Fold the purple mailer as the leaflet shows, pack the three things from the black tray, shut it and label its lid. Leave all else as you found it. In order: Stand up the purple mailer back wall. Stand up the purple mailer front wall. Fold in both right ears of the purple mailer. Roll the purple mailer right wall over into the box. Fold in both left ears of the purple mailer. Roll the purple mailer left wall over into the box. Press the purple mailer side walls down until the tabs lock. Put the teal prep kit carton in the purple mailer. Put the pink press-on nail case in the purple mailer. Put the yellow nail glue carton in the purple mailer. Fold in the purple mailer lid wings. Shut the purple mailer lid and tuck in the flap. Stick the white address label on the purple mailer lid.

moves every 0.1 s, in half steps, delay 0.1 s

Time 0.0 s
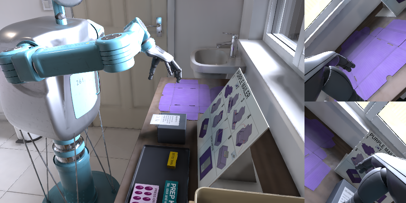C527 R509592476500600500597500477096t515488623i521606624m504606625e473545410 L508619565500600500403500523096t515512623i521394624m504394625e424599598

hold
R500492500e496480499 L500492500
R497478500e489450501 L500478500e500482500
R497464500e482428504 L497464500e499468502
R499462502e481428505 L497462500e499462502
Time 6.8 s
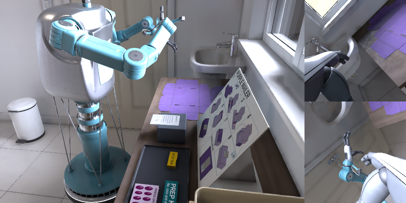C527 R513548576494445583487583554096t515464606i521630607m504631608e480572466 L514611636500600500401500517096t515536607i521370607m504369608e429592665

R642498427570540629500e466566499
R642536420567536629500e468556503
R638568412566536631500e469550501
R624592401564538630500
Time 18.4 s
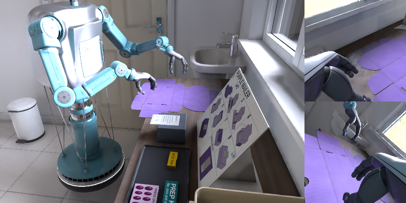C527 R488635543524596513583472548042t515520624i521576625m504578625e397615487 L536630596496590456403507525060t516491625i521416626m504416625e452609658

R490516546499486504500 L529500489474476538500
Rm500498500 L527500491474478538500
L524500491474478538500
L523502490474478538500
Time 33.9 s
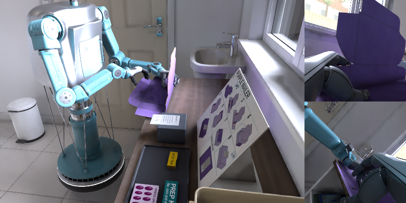C527 R481633573537587532567450556054t516511624i521579626m504579626e392620500 L520641570494546411413542527045t520478624i521417625m504419625e436620640

R557480491494506505500t496511500
R560492491496504505500t496510499
R559502489498502503500t496509499
R556514490497502500500 Lt497507500
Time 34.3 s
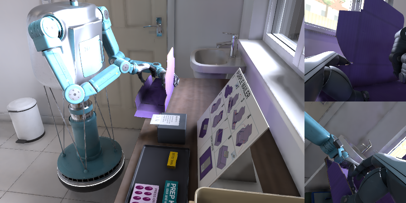C527 R492630571535589528571455555050t516514625i521579626m504579626e402619503 L519642569495546411414542527048t518481624i521416625m504419625e435620640

R546516492
R526512495t496508499
R503500500 Li500504500
R476486505t496506499
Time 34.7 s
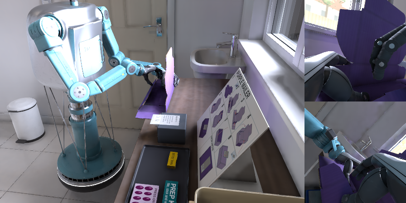C527 R499633570535590527571456555047t515517624i521579626m504579626e408616503 L519642569495546411414542527051t517483624i521415625m504419625e435620640

R455480506502498497500t497503499
R444486507504496495500
R440498507504496495500t499499500
R441514508504494495500t500498500
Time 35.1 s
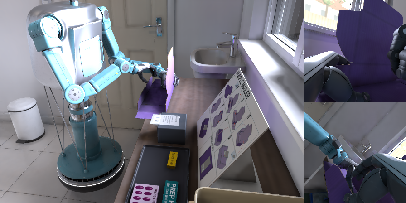C527 R490630572536588529569453555044t512520624i521579626m504579626e402618503 L519642569494546411414542527052t518485624i521416625m504419625e435620640

R452522506504494495500t501497501
R474514505t503495501
R492504501
Rt502497500
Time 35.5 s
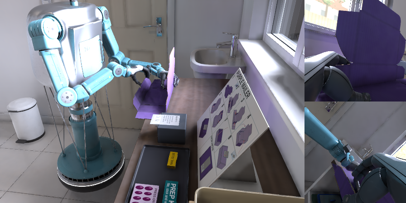C527 R481632573538587532567451556048t514516624i521579626m504579626e393620500 L519642569494546411414542528053t519485624i521416625m504419625e435620640

hold
R500490490503502502500t500497500i500502500m500502500
R500464467508506506500t500498500
R502446441511510511500t500497500i500503500m500503500
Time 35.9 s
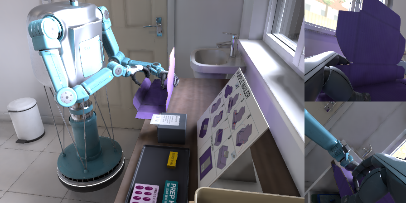C527 R481631571537587533568451554052t515514624i521580626m504580626e393620500 L519642569494546411414542528053t519485624i521416625m504419625e435620640

R504450422515514517500e495492464
R506464406518516519500t500497500i500503500m500503500
R511474387521520521500
R519482373523522525500t500497500i500502500m500502500
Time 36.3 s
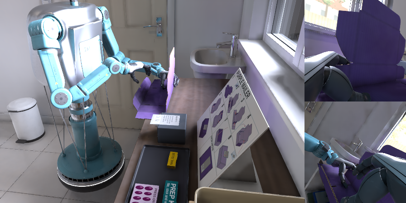C527 R482621554531587540579453541058t515511624i521583626m504583625e392618492 L519642569494546411414542528053t519485624i521416625m504419625e435620640

R522488369525524527500
R524496370525524527500m500501500
R526504377525524527500
R532514383525524527500e502480468
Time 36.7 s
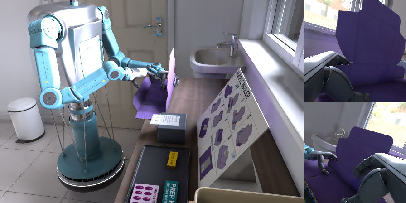C527 R486619527522583551592465518061t515509624i521585626m504585625e389612478 L519642569494546411414542528053t519485624i521416625m504419625e435620640

R536526387525524527500e510486480
R540536395525524527500
R544546410525524527500
R543556430523524525500
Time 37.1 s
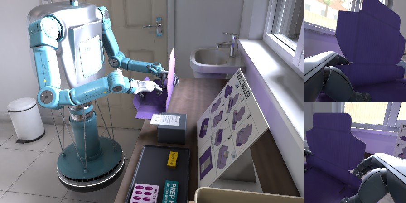C527 R494625504516576563598482496061t515508624i521585626m504585625e391609472 L519642569494546411413542528053t519485624i521416625m504419625e435620640

R544570456522524524500
R537566475517518521500
R519540492507510510500
R506514499500504503500
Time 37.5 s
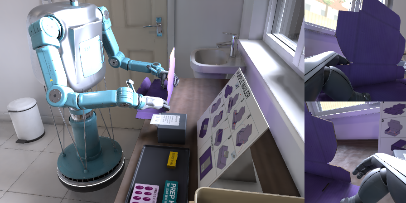C527 R502637496514568572598500481061t515508624i521585626m504585625e399608475 L519642569494546411413542528053t519485624i521416625m504419625e435620640

hold
hold
R501502511510500497500
R500504523524498495500
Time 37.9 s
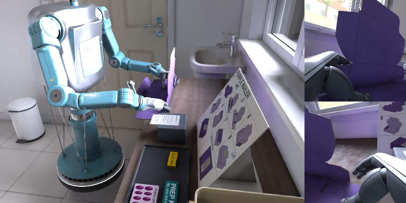C527 R502638496514567572598500480061t515508624i521585626m504585625e400608475 L519642569494546411413542528053t519486624i521416625m504419625e435620640

R482506527529498495500
R463504529529500495500
R457502540522500497500
R464500553514498498500i501500500
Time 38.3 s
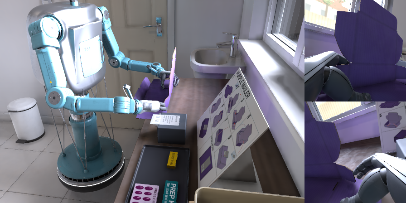C527 R497638502517551584598500480061t515508624i520585625m504585625e396612479 L519642569494546411413542528053t519486624i521417625m504419625e435620640

R481498564508498499500
R495498566i501501500
R500496566
R501496551
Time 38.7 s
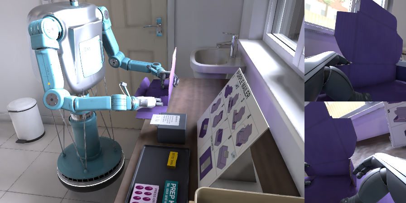C527 R494637515517547587598500481062t515508624i521585626m504585625e390616484 L519642569494546411413542528053t519486624i521417625m504419625e435620640

R494500495
R483504437
R473506407i500499500
R465506410
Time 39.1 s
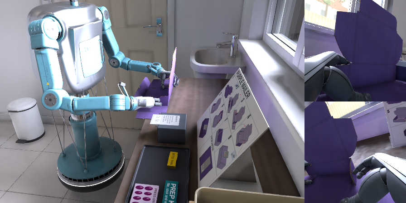C527 R491637510517547587598500481062t515508624i522586626m504585625e389616484 L519642569494546412413542528053t519486624i521417625m504419625e435620640

R447512437
R436518466
R455514486
R484506495
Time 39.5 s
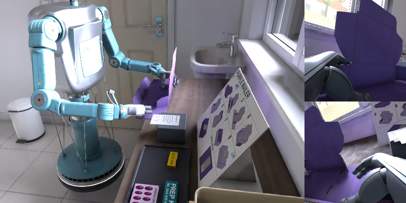C527 R480640499517547587598500481062t515508624i522585626m504585625e380614479 L519642569494546412413542528053t519486624i521417625m504419625e435620640

hold
hold
R505500514
R508500529500498500500
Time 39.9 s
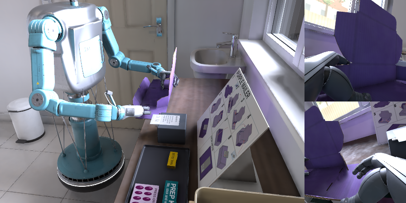C527 R479640499517547587598500481062t515508624i522585626m504585625e378614479 L519642569494546412413542528053t519486624i521418625m504419625e435620640

R518496529
R527490521
R537484518
R543480526
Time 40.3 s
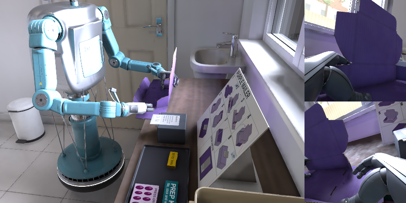C527 R484639504516547587598500482062t514508624i522585626m504585625e381614480 L519642569494546412413542528053t519486624i521418625m504419625e435620640

R544484541
R536490555t502501500i500501500m500501500
R523498563500500497500t501501500
R514502561499500492500t501498500i500503500m500503500
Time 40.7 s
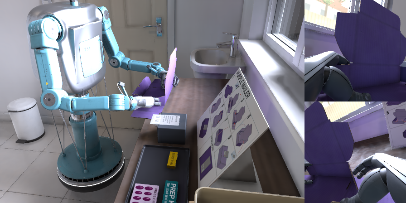C527 R492636512516547587598500482062t515508624i521585626m504585625e389615482 L519642569494546412413542528053t519486624i521418625m504419625e435620640

R517510551496500482500t501493500i500507500m500507500
R521514539495502476500t501496500i500504500m500502500
R516514535497502478500t501491500i500509500m500506500
R510510536496500482500t500495500i499507499m500502500
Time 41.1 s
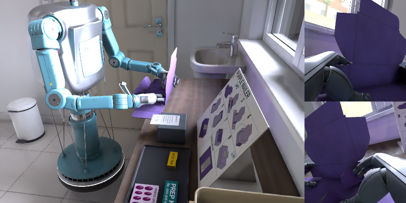C527 R496638522522546586598487482072t516503624i521590626m504590625e390618489 L519642569494546412413542528053t519486624i521418625m504419625e435620640

R507506540497500488500t500489500i500512499m500508500
R504502541499500492500t500489499i500511499m500509500
R502500527499500494500i500505500m500510500
R501500506t500500499i500496500m500504499
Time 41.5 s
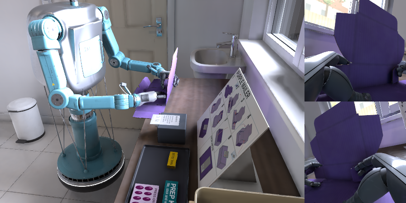C527 R497638530526546585596478482095t515491624i521604625m504597626e390620495 L519642570494546411413542527053t519486624i520418625m504419625e435620640

R494500468t500502501i500496501m500500499
R488496433500500503500t500503501m500498500
R486496416501500511500t500502501i500499500
R484494415504498521500i500499500
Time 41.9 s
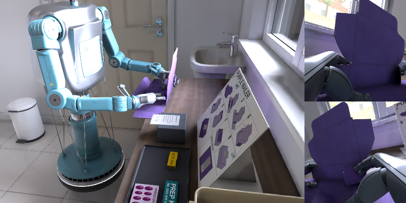C527 R495638521526546585596479482092t515492624i521600626m504598625e389619493 L519642569494546411413542527053t519486624i520418625m504419625e435620640

R482494418507498528500t500502500
R480494424505500529500
R488498453503500520500t500501500i500499500m500501500
R496500482501500508500t500499500
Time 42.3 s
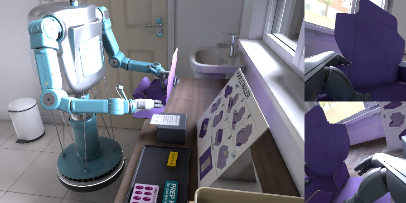C527 R491637505517547587598498482088t516495625i521599626m504597626e389614481 L519642569494546411413542528053t519486624i520418625m504419625e435620640

Rt500501500
Rt499500500
hold
R490500500500502500500
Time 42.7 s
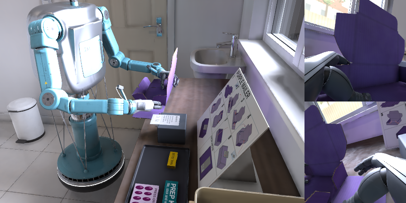C527 R491637504516547587598500482088t515495625i521598626m504598626e389613479 L519642569494546411413542528053t519486624i520418625m504419625e435620640

R451498498506512499500 L497506500500500493500
R411498498512520497500 L497506500499500489500e496500499
R396498504514524495500 L496506499498500486500
R400502512514524495500 L497506500498500486500e497502498
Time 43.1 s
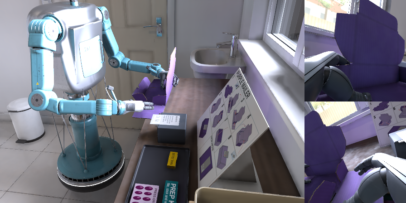C527 R479636504525542587596500472088t515495625i521598626m504598626e376615481 L519642569496545411415546527052t520485624i520418625m504419625e435620640

R403514521519524495500
R408526528523524490500 L498508499501498496500
R429538527523524490500
R454552520520522490500
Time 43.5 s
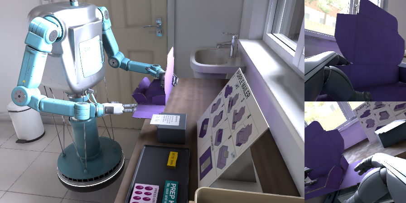C527 R460639509543528586589500455088t515495625i521598626m504598626e351615494 L518641570498544410418550527051t521485624i520419625m504419625e434621640

R479568517516516492500
R502570517509510494500e524514538
R534550508505504496500e538514486
R551528499e545514471
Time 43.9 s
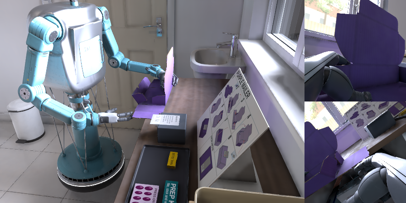C527 R457652512553517583584500446088t515495625i521598626m504598626e350617510 L518642570498544410418550526051t521485624i520419625m504419625e434621640

R535512497
R513502500499500502500
hold
hold
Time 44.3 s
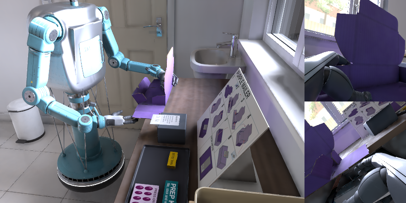C527 R464654512553517583584500446088t515495625i521598626m504598626e356619506 L518642569498544410418550526051t521484624i520419625m504419625e434621640

R511488496
R519472495
R516454495496498499500
R507442498491494496500
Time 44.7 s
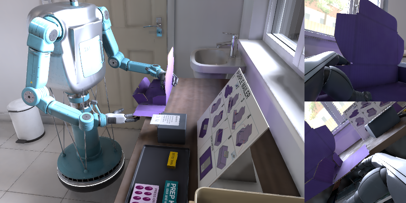C527 R466650511553518583584500446088t515495625i521598626m504598626e356619504 L518642569498544410418550526050t522484624i520419625m504419625e434621640

R503442502484490491500
R505450506481488485500 L500506500
R509460512476486482500i501501500
R510466513476486479500
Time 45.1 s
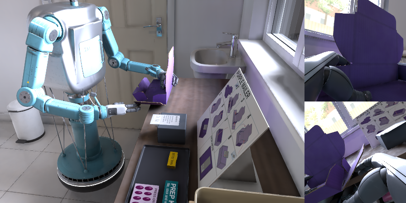C527 R467639512548524584587487453088t515495625i520597626m504598626e354617498 L519642569499544410417550526050t522484624i520419625m504419625e434621640

R517472513474486478500
R525476517476490479500
R527482523482502481500
R525484529487512485500
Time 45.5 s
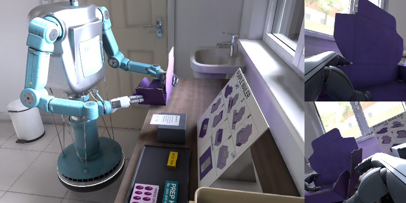C527 R471634515546532582587467464088t515495625i520598626m504598626e358618497 L519642569499544410418550526050t522484624i520419625m504419625e434621640

R526486535490518490500
R530488533492518497500
R536488525492504507500e520498467
R539486515490492513500e537492425
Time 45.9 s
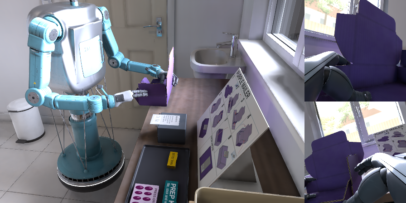C527 R477631522557535574581460457088t515495625i521598626m504598626e360620505 L518642569499544410418550526050t521484624i520419625m504419625e434621640

R526492505494492511500e529492442
Rt501501500e513498480
R502500501
hold
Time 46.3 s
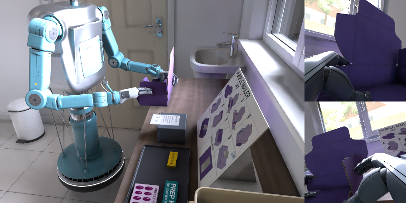C527 R481630523551541575585463462089t514494625i521599626m504598626e365619495 L519642570499544410418550526050t521484624i520419625m504419625e434621640

R503500500
R511500499498498499500
R522502497500496497500
R529502495500496497500
R528502496501496498500
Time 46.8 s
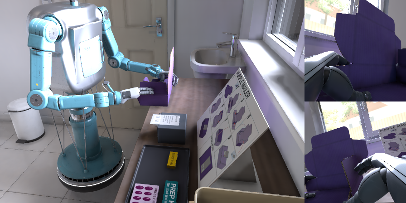C527 R484630522551541576585462463090t515494624i521599626m504598626e367619494 L519642570499544410418550526050t521484624i520419625m504419625e434621640

R517500498
hold
hold
R514500498493490500500
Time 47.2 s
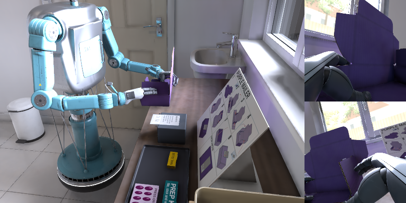C527 R487630522550540577585462464090t515493624i521599626m504598626e371620494 L519642570499544410417550525050t521484624i520419625m504419625e434621640

R524498498484482501500
R522496507479480501500
R514496518472482504500
R507498523468484506500
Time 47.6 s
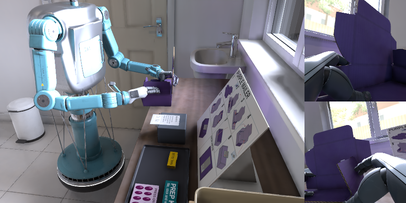C527 R490630522542547577588459476090t516493624i520599625m504598626e377618489 L519642570499544410417550525050t521484624i520419625m504419625e434621640

R505502524465488506500
R504504521466492509500
R503506520464494510500
R503508520465494513500
